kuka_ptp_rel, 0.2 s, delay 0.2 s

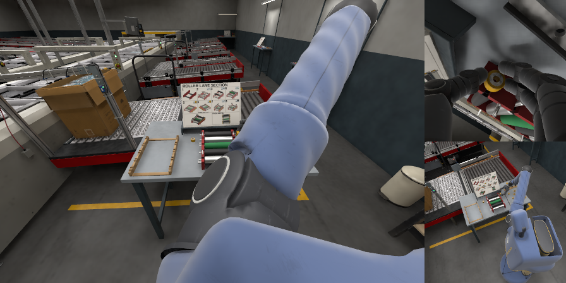R joints 39 126 -115 91 28 38 -41, 138 -1004 56, 67 5 -74, -52 74 -42, 19, tips 0 -23 177, 15 14 176, -15 23 179. Torso joints 674. Base. Head -74 37. Camera 73 -94 654, 22 -77 -60, -96 -28 0

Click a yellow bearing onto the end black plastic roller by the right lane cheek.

PTP_REL {A1 -0.62, A2 0.13, A3 0.37, A4 0.56, A5 -0.25, A6 -0.86, A7 -0.54}
GRIP(3.3)
